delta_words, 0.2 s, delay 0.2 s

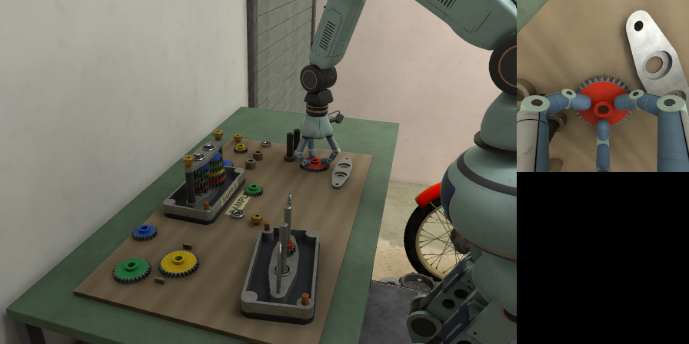R 158 569 1180, 1 100 0, 11 0 -99, 36, tips 0 -26 132, 22 13 132, -22 13 133. Base. Camera 1353, 0 45 89, 100 1 0

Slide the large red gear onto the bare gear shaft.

R right 0 tipaway 0 close 11t500506501i496498501m504497500 B500500500
